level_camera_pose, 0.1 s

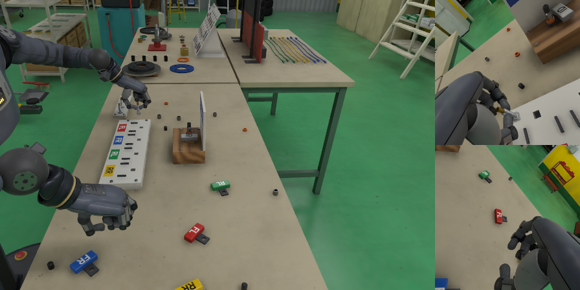R -194 496 472, 5 100 2, 87 -6 48, 14, tips 17 27 107, 18 67 108, 6 44 74, -10 40 67, -21 39 60. L -273 535 1101, 5 100 1, -97 5 -24, 0, tips 18 -35 106, 19 -54 108, 7 -45 63, -10 -43 56, -22 -42 51. Base. Camera 621, 2 52 85, 100 -3 0
R451624368505600502587494548014t500500500i500500500m500500500r500500500l500500500 L432634525505600501403505476000t500500500i500500500m500500500r500500500l500500500 B500500500

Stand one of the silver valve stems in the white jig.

L434639520505600501403505477000t500494498i501506497l501501501
